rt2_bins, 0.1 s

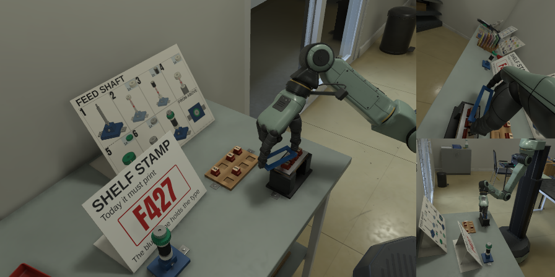R 624 95 129, -1 9 -100, 65 76 6, 67, tips 19 -2 149, 19 114 150, 8 54 76, -14 51 68. Camera 584 774 749, 25 -73 -64, -96 -27 -7

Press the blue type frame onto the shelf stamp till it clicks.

0 124 122 128 126 128 141 140 128 128 128 128 128 128 128 128 128 128 128 128
